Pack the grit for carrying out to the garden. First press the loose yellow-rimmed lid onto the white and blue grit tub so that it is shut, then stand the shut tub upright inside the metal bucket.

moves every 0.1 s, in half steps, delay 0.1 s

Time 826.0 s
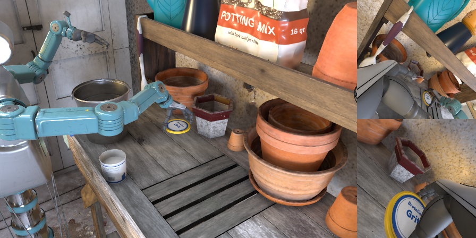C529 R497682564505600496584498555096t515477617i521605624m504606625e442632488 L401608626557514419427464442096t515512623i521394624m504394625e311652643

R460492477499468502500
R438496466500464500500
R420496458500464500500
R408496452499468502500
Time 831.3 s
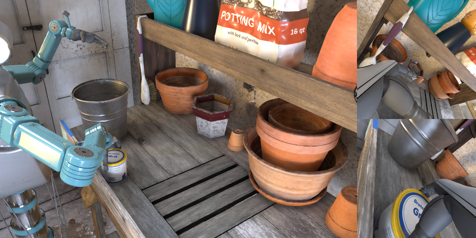C529 R428704529506600503516496599096t515477617i522613621m504606624e432640434 L400608626557514419427464442096t515512623i521394624m504394625e311652643

R504504500503500499500
hold
hold
hold
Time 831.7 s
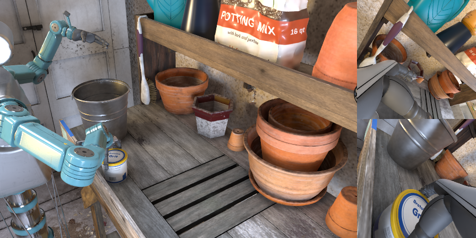C529 R429703530506600504516496599096t515478618i522612622m504606624e432640434 L400608626557514419427464442096t515512623i521394624m504394625e311652643

R502502496497500501500t500502501i500495502
Rt500501500i500499500
R501500498t500499499i500501499m500501499
Rt499499499i500501499m500502499
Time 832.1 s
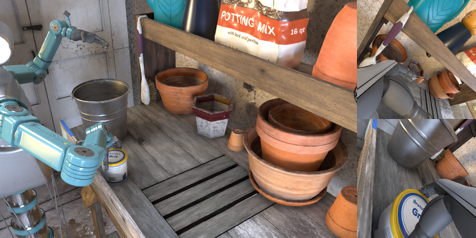C529 R429703529506600503516496599096t515477617i522613621m504606624e432640434 L400608626557514419427464442096t515512623i521394624m504394625e311652643

R500496500t500497498i500501499m500503498
R500494500t498497498i500503498m500504498
R500482500t498493495i499511491m500512493
R500466500t498489488i499516484m500515490
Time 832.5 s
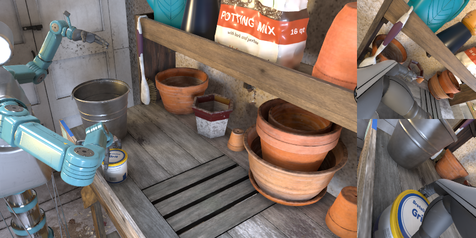C529 R429703529506600503516497599096t516473615i522614621m504609622e432639434 L400608626557514419427464442096t515512623i521394624m504394625e311652643

R501448498503504499500t500492492i499508492m500512492
R505434494507508499500t501498498i500504496m500508495
R521430479514514498500t501503503
R538432463519520498500t501503503
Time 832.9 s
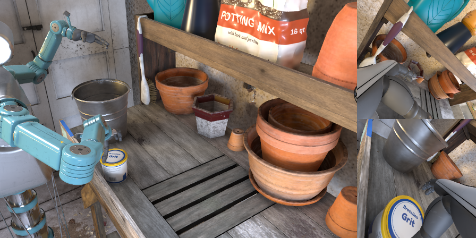C529 R430692529506600505519494598096t514464607i521626610m504624613e430636431 L401608626557514419427464442096t515512623i521394624m504394625e311652643

R554446446520522496500
R565462438519520498500
R571474434517516497500
R571484434514514498500
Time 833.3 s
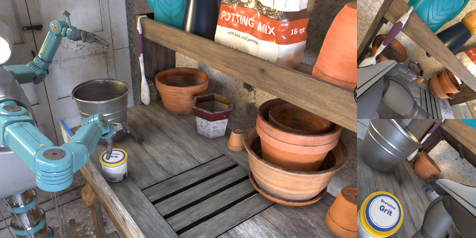C529 R440680519510598517533480592096t515467610i521626610m504626612e419629417 L400608626557514419427464442096t515512623i521394624m504394625e311652643

R560490444510514498500
R547494458510512498500
R539496465510510498500
R532500469507508499500e485474490 Le500500500
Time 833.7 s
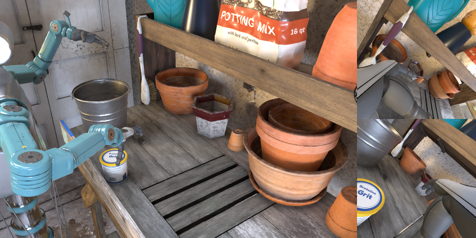C529 R453677507514596525541471587096t515467610i521626610m504626612e409626409 L400608626557514419427464442096t515512623i521394624m504394625e311652643

R522500477504506500500e494458499
R513500486503504499500e503450508
R512500488503504499500e504446511
R513500486503504499500e505446513
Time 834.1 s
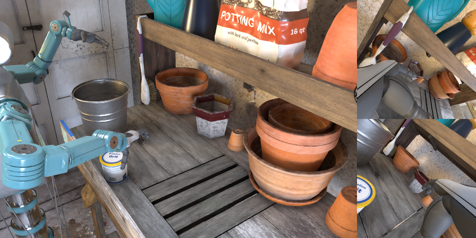C529 R459677502516595529545467583096t515467610i521626610m504626612e407618409 L400608626557514419427464442096t515512623i521394624m504394625e311652643

R511500490e508450517
Re508468515
hold
R500500500
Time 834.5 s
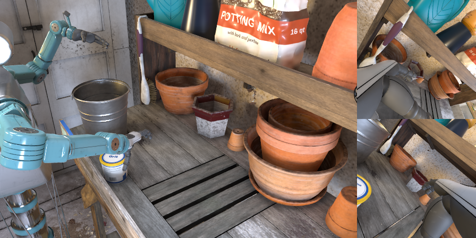C529 R461677501516594529546466582096t515467610i521626610m504626612e408609412 L400608626557514419427464442096t515512623i521394624m504394625e311652643

hold
hold
Lt500503499i500496498m500498499
Lt500511495i500488494m500491496
Lt500518490i500479487m500487492
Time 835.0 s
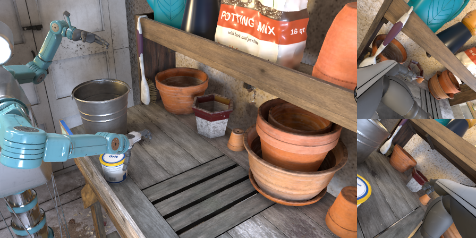C529 R461677501517594529546466582096t515467610i521626610m504626612e408609412 L400608626557514419427464442096t515513623i521394624m504393625e311652643

Lt504520485i500479485m500481486
Lt500514488i500485488m500487489
Lt500508492i500492492m500490492
Lt498503497i500496496m500495496
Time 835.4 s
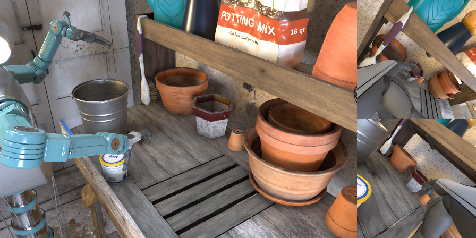C529 R461677501517594529546466582096t515467610i521626610m504626612e408609412 L400608626557514419427464442096t517535608i521373610m504374611e311652643

Li500499498
hold
L504500497503500499500i500500499m500499499
L510500489505502498500
L519500478512506494500e508494502
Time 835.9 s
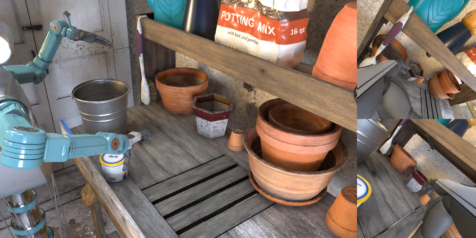C529 R461677501517594529546466582096t515467610i521626610m504626612e408609412 L401608626557514419427465442096t515536607i521371607m504370608e312652643

L530502465518508491500e510490502
L537504454523510489500e515488501
L543504441529514485500e522484500
L549508430535516481500e524482500
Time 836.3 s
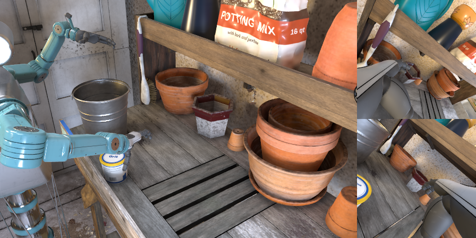C529 R461677501517594529546466582096t515467610i521626610m504626612e408609412 L406609619554521418422476442096t515536607i521370607m504369608e314650643

L552514418541520479500e527480499
L550520409544522477500e529476498
L545526400548524474500e529474498
L539534395549526470500e527470499
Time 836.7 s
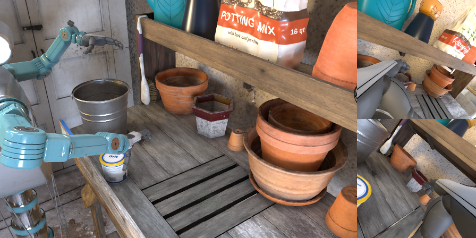C529 R461677501517594529546466582096t515467610i521626610m504626612e408609412 L417612602547537420413505451096t515536607i521370607m504369608e320645643

L532540391552530469500e528468498
L522548393552532469500e529466496
L510556394550534469500e527466495
L501564401550534469500e521466497
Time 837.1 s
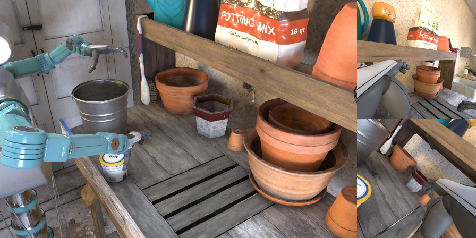C529 R461677501517594529546466582096t515467610i521626610m504626612e408609412 L424621580540557429410538479096t515536607i521370607m504369608e327638642

L494568411548534469500e522464495
L486570422542534471500e521464492
L478570434539534474500e516466494
L473566445534532474500e514468493
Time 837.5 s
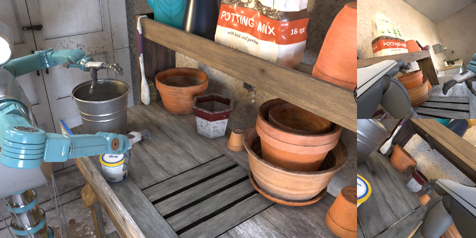C529 R461677501517594529546466582096t515467610i521626610m504626612e408609412 L422636561539571441421558519096t515536607i521370607m504369608e332631641

L472562456530528479500e511470496
L472554467526526483500e509472495
L474546476520522485500e506474496
L477536483515518487500
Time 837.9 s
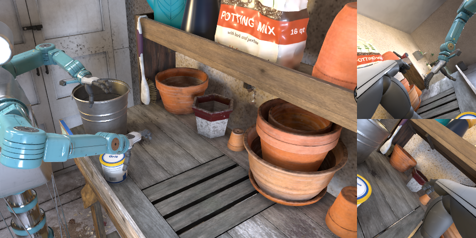C529 R461677501517594529546466582096t515467610i521626610m504626612e408609412 L417650551539577450438562548096t515536607i521370607m504369608e334625640

R500500500 L482530487512514493500
L488518492509508495500
hold
hold
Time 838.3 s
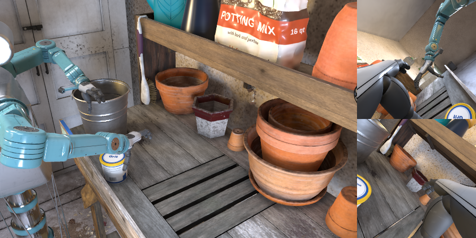C529 R461677501517594529546466582096t515467610i521626610m504626612e408608412 L413656549540579453449562560096t515536607i521370607m504369608e335622639

L503502499t500499500m500501501
L509514491503500504500t500498501m500501500
L517528479506498507500t500495503i500504502m500502501
L527546466510494511500t500499501i500502502m500502502
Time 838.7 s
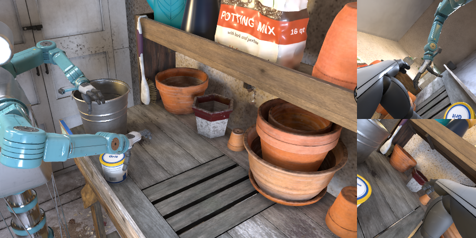C529 R461677501517594529546466582096t515467610i521626610m504626612e408608412 L413658548539580454448561561096t515536607i521370607m504370608e336623639

L533560458515492516500t500498502i500502502m500501501
L540568453519492520500t500492506i500506504m500504502
L542572449521490521500t500499501i500500501m500500501
L539572450523490522500t500496502i500504502m500503501
